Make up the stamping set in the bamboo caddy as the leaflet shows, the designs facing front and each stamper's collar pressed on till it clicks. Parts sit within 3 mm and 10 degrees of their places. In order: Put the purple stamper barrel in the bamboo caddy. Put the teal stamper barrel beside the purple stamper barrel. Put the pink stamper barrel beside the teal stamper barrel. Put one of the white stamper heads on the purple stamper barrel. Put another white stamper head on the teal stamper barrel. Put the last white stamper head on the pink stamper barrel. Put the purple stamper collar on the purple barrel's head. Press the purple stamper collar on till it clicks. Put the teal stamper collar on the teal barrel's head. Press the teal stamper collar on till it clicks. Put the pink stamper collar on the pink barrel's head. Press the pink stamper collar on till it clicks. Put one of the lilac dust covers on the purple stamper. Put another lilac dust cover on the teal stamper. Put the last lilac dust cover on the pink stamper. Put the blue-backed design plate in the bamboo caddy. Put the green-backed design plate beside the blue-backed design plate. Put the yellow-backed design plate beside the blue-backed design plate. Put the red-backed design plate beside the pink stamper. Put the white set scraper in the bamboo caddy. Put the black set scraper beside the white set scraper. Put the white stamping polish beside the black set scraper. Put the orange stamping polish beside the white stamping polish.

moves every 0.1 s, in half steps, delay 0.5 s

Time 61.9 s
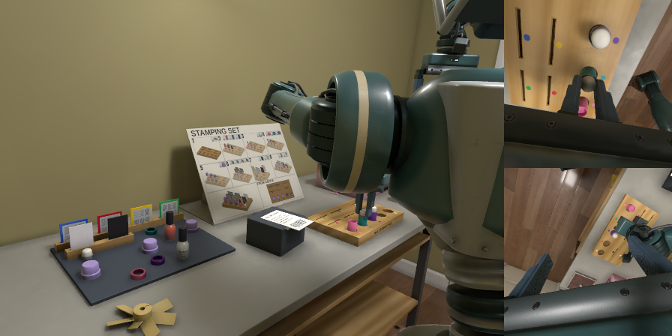C514 R616512465500600500400500509110e678468424 L584590484500600500571500430019e518511457

hold
hold
L500500500500500500511
hold
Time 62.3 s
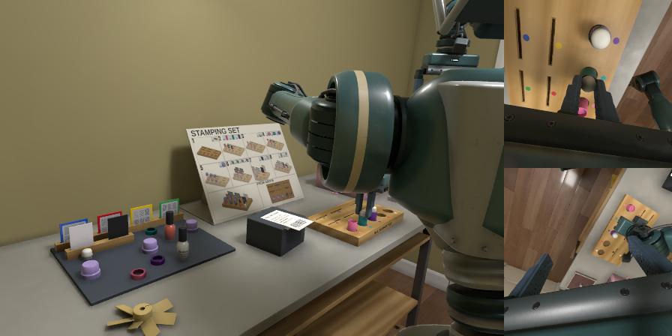C514 R616512465500600500400500509110e678468424 L584590484500600500571500430019e518511457

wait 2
L499490499
L496468499
L486456495
L469462490
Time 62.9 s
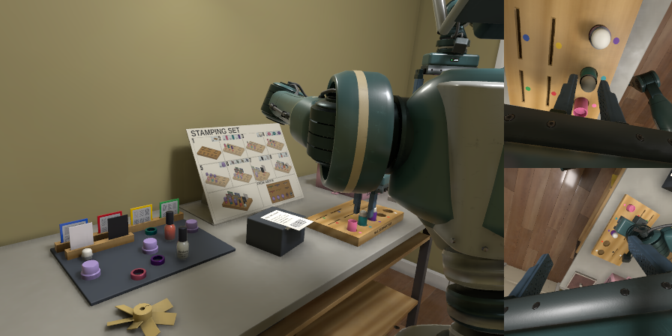C514 R616512465500600500400500509110e678468424 L584590484500600500571500430030e518511457

L443472482500496500506
L413480473500490500500
L390484466499484501500
L380484462499478501500
